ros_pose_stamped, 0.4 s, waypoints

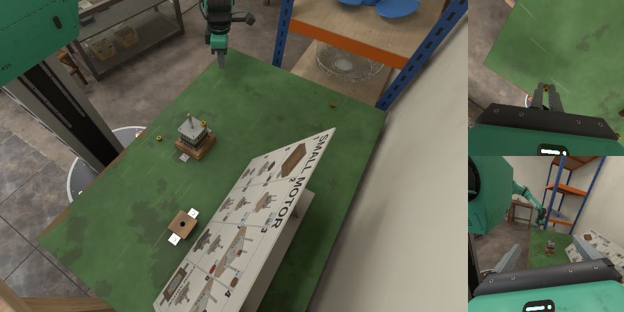R 323 -308 330, 14 99 -7, 90 -10 42, 110. L 387 382 53, 0 0 -100, 50 -87 -1, 12. Base. Camera 795 -176 617, -27 42 -87, 84 54 0
right_pose: {position: {x: 0.3225, y: -0.3078, z: 0.3300}, orientation: {x: -0.437, y: -0.587, z: -0.600, w: 0.324}}
right_gripper: {position: 0.1100}
left_pose: {position: {x: 0.3866, y: 0.3821, z: 0.0529}, orientation: {x: -0.966, y: -0.258, z: 0.002, w: 0.002}}
left_gripper: {position: 0.0121}
base: {forward: 0.0000, left: 0.0000, turn_left: 0.000}

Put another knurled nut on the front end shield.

right_pose: {position: {x: 0.3234, y: -0.3083, z: 0.3294}, orientation: {x: -0.438, y: -0.586, z: -0.600, w: 0.325}}
left_pose: {position: {x: 0.4191, y: 0.2524, z: 0.1113}, orientation: {x: -0.934, y: -0.357, z: 0.002, w: 0.002}}
left_gripper: {position: 0.0003}
base: {forward: -0.0002, left: 0.0000, turn_left: 0.000}
